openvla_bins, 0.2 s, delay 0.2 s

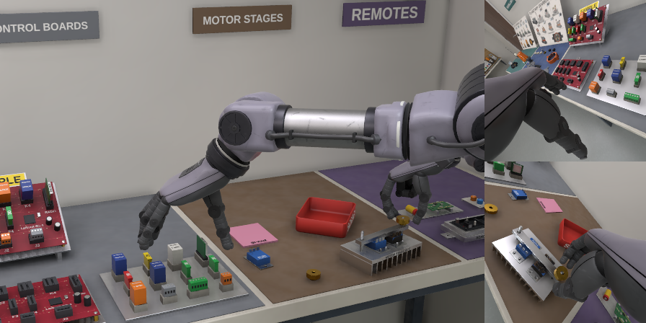R 324 106 1407, -1 95 31, -81 -19 56, 36, tips 15 21 125, 23 73 125, 5 72 125, -11 40 66, -27 38 59. L -80 116 1061, -2 95 32, 99 7 -16, 96, tips 15 12 123, 26 -105 124, 5 -106 125, -16 -106 122, -40 -102 103. Base. Camera 1483, 2 -95 -32

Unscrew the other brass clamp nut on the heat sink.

128 127 129 127 210 156 97 128 128 128 128 128 128 128 128 128 128 128 128 128 128 128 128 128 128 128 128 128 255 128 128 128 128 128 128 128 128 128 128 128 128 128 128 128 128 128 128
